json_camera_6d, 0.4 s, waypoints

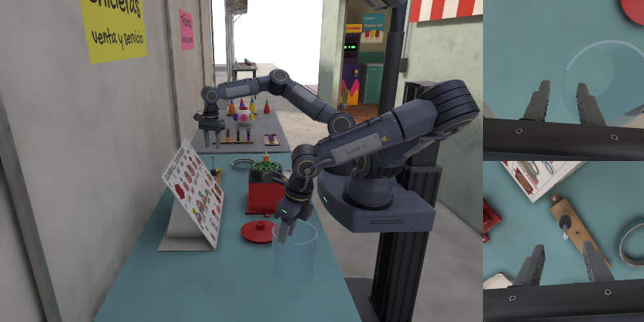R -128 -70 1459, 2 94 34, -86 -16 49, 47. L 119 197 878, -15 88 45, 58 -30 76, 33. Base. Camera 641, -2 -94 -34
{"right": {"position": [-0.128, -0.070, 1.459], "rotation": [-0.509, 0.305, -0.805, -0.860, -0.156, 0.485], "gripper": 0.047}, "left": {"position": [0.119, 0.197, 0.878], "rotation": [-0.804, -0.376, 0.461, 0.576, -0.295, 0.762], "gripper": 0.033}, "base": [0.000, 0.000, 0.000]}

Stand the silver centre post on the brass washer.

{"right": {"position": [-0.129, 0.042, 1.502], "rotation": [-0.428, 0.314, -0.847, -0.903, -0.131, 0.408], "gripper": 0.047}, "left": {"position": [0.119, 0.197, 0.878], "rotation": [-0.803, -0.377, 0.461, 0.576, -0.296, 0.762], "gripper": 0.033}, "base": [0.000, 0.000, 0.001]}
